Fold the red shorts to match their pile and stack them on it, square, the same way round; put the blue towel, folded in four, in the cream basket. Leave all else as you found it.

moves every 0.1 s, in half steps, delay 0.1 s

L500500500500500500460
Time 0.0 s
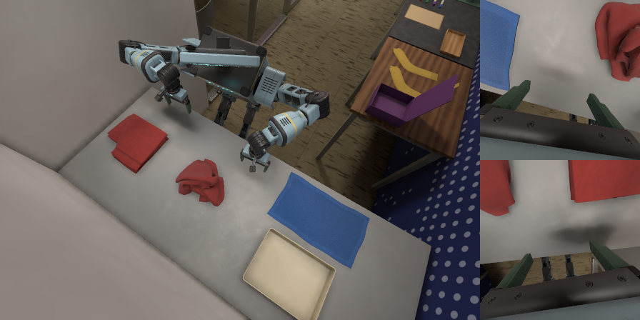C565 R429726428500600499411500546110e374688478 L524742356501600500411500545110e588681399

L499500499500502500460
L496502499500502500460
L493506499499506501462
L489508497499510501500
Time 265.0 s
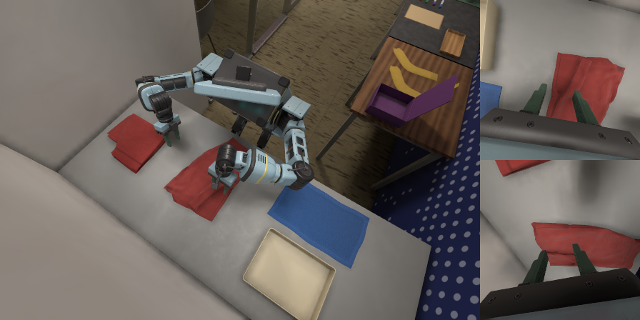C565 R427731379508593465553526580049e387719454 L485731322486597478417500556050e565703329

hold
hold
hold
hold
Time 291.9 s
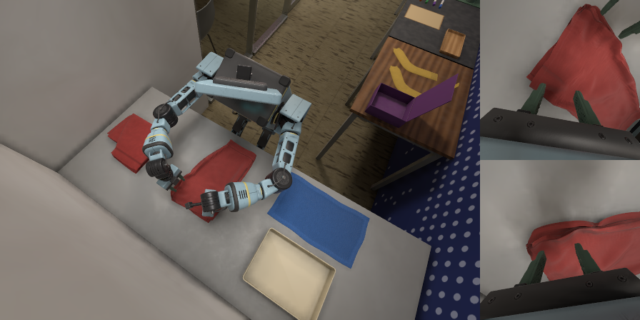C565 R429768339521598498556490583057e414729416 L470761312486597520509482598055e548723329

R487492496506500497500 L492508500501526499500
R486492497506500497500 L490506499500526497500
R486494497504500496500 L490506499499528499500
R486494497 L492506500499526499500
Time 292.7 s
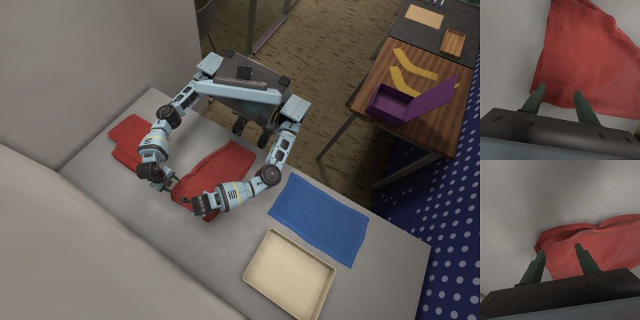C565 R424765337526597503555483582057e420725411 L467763311495597524544481588055e537722333

R490498499 L494502500499514499500
R493498499 L497502500500512500500
L499502499500510500500
R496500499501500499500 L497502500500506500500
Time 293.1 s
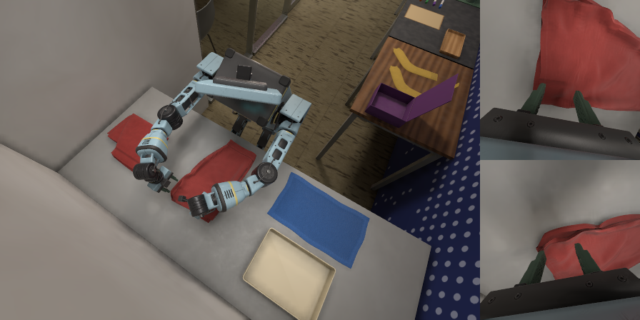C565 R422765337527596504555481581057e422723410 L466764311499597524553480583055e533722335

L497502500500504500500
hold
hold
hold
B503499505
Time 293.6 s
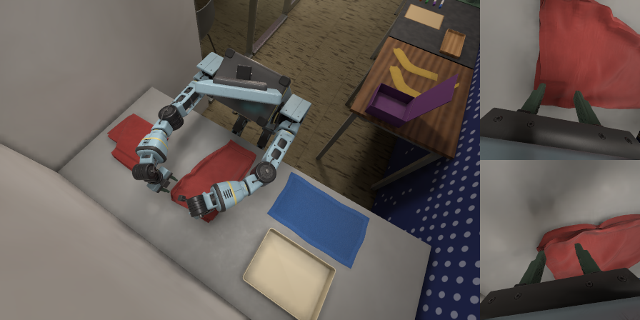C565 R422765337528596504555480581057e423723409 L466764311499597524555480581055e532722336

B511497517
B519494528
B521494529
R497502497 B513496518
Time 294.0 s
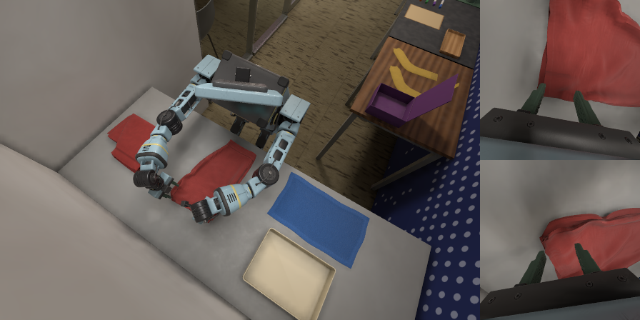C565 R425765328527596506551480584057e422723402 L470764304498597524550481584055e534722333

hold
hold
hold
hold
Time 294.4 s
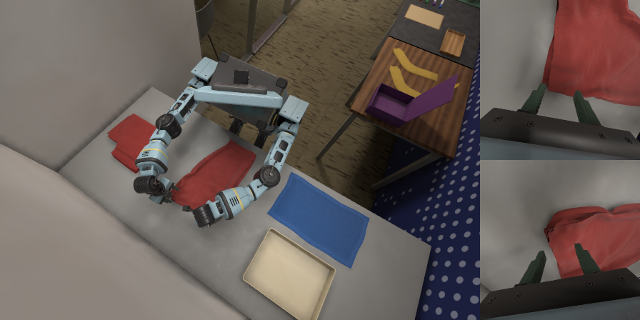C565 R426764324527596506549481585057e422723396 L472764302497597524549481585055e536722331

hold
hold
hold
hold
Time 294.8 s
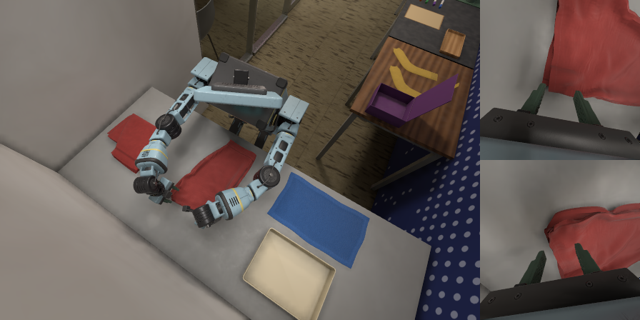C565 R426765324527596506549480585057e422723396 L471764302497597524549481585055e536722331

hold
R500506500 L499506499
R501514499 L496514499
R500524497 L491526497
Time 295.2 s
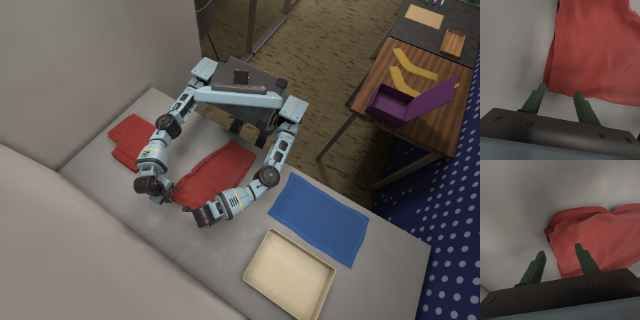C565 R426766324527596506549480585057e422723396 L471765301497597524549481585055e535722331

R501532496 L489534494
R501536496 L489538494
R501538496 L487538496
R501536496 L487538496
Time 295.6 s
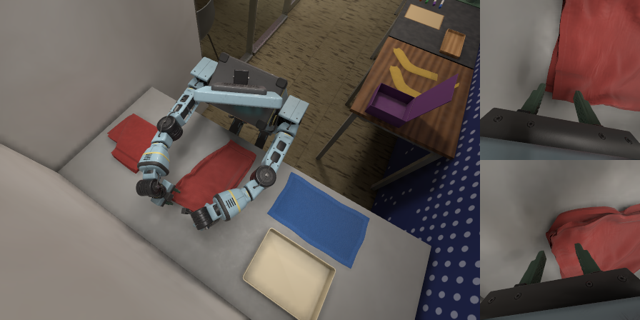C565 R426773323527596507549480585057e423726395 L469772301498597524549480585055e532725333

R501534496 L487536496
R501528496497500500500 L490528496
R500518497 L494518497
R499508499 L497510500
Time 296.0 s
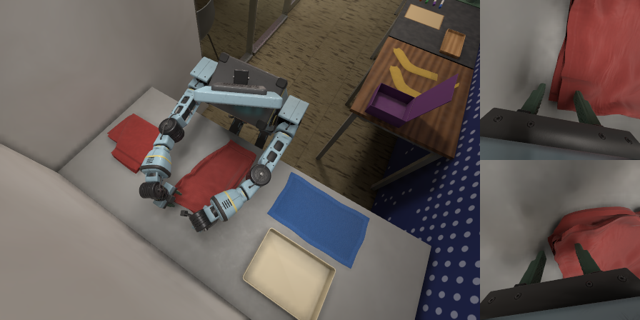C565 R426779322527596506549481585057e424729395 L467779300497597524549480585055e527727336

hold
L500500500
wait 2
L500502500
R500502500
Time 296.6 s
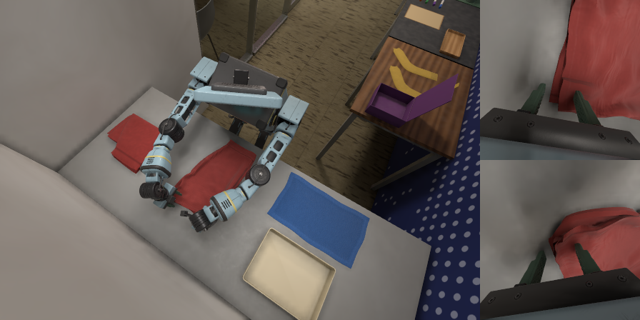C565 R426780322527596505549481585057e424730395 L466780300497597524549481585055e527728336

R501504501 L500504500
R501506501 L500504500
L500504503
L500504503
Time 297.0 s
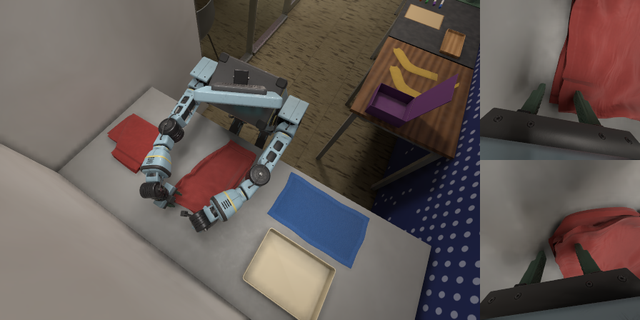C565 R426780322527596505549482585057e423730395 L466781300498597524549481585055e527728336

L500504500
L499504499
hold
hold
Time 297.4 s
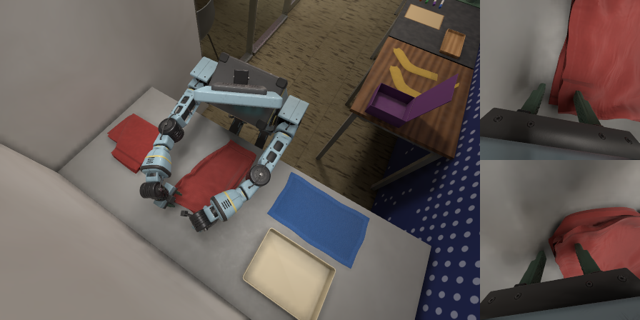C565 R426780322527596505549482585057e423730396 L466781300497597524549481585055e527729336

hold
L500502500
R503506500 L500504500
L500506500
L500506500
L501506501
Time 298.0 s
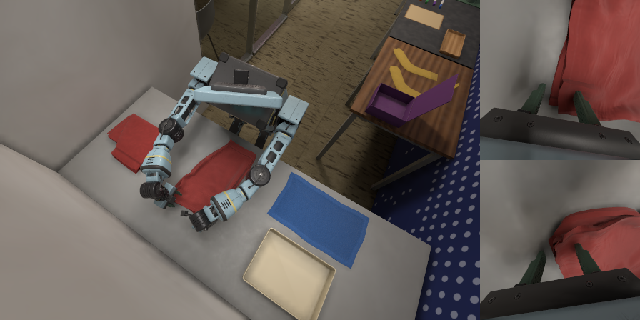C565 R426780322527596505549482585057e423730396 L466782300497597524549481585055e527729336

L501506501
R501506501501498499494 L501506501500500500494
R504506504 L501506504
R506506506501500499494 L503506506501500499494
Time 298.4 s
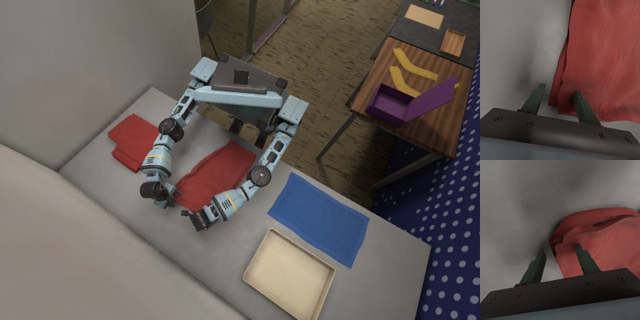C565 R426780322527596505549482585051e423730395 L466782300497597523549482585053e528730335

R507506507 L504506507501500499494
R506504508501500499493 L504504507501500499494
R506504508 L504504507503500500494
R504502507503500500494 L504504507503500500494
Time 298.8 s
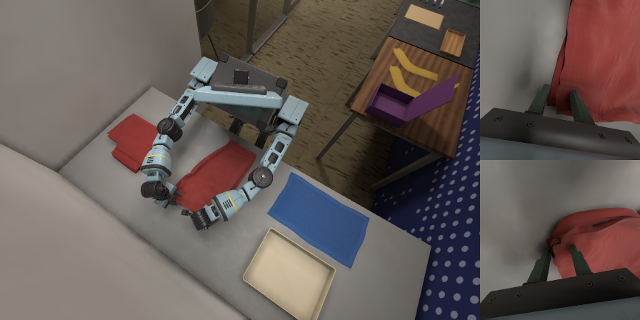C565 R427781323527596505549482585038e421731397 L467783301497597522549482585041e530730334

R504502507 L504504507501500499494
R506502506501500499494 L504504507501500499494
R504504504 L504504507501500499494
R503504506500500500494 L504504507500500500494
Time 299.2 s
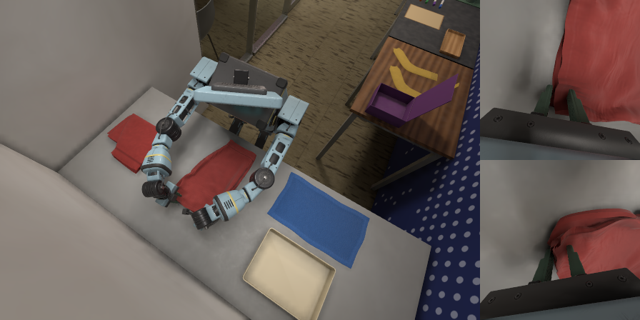C565 R428781324527596506549481585027e419732398 L467783302497597523549481585030e532731333

R504504507 L503504506500500500494
R503502506501500499494 L503502506501500499494
R503504506501500499500 L503502506501500499494
R503504506500500500495 L503504506500500500494
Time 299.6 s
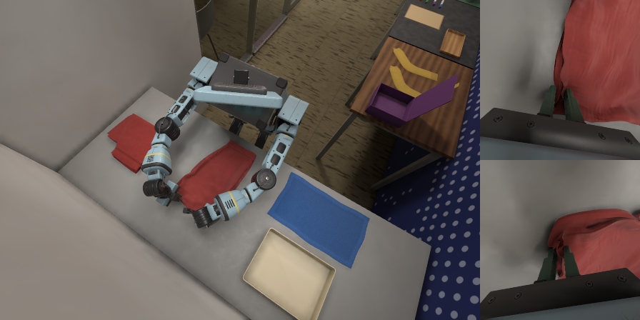C565 R428781326527596506549481585015e417733399 L468783304498597523549481585018e534732333

R506504508 L504504507500500500495
R504504507500500500497 L504504507500500500496
R501504504 L501504504500500500497
R501504501500500500497
